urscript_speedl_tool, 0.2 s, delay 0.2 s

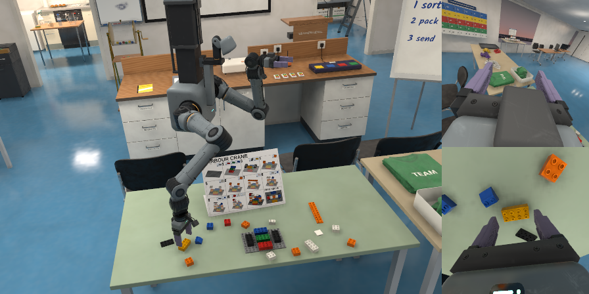R -245 1199 1257, 0 100 0, -45 0 -89, 75. L 328 593 1919, 91 -2 -42, -42 -3 -91, 94. Base. Camera 2014, -3 50 87, 100 6 0

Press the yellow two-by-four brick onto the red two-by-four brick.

speedl(in_tool([0.000, 0.000, 0.000, 0.00, 0.00, 0.00]), a=5) # right
rq_move(50) # right
speedl(in_tool([0.000, 0.000, 0.000, 0.00, 0.00, 0.00]), a=5) # left
rq_move(0) # left
set_base([0.000, 0.000, 0.00])
